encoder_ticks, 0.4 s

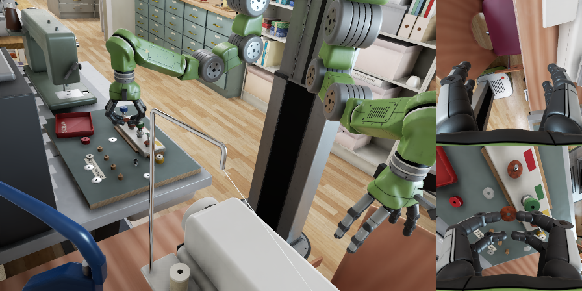R joints 4 -7 65 55 120 148 -37, 515 -223 106, -1 0 -100, -89 45 1, 21, tips 18 -19 131, 18 18 131, -18 11 129, -18 -12 129. L joints 53 -17 92 40 113 156 -136, 333 527 181, 0 0 -100, 96 -28 0, 126, tips 18 74 147, 18 -74 147, -18 -74 147, -18 74 147. Torso joints 673. Base. Camera 904 659 625, -58 -63 -52, -78 61 12
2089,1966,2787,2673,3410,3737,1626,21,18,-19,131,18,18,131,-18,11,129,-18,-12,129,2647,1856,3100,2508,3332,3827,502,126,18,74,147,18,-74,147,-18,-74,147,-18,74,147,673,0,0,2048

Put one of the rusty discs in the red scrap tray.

2208,2198,2554,2643,3466,3662,1943,6,18,-11,127,18,6,125,-18,6,126,-18,-7,126,2648,1855,3102,2508,3331,3828,501,126,18,74,147,18,-74,147,-18,-74,147,-18,74,147,674,0,0,2048
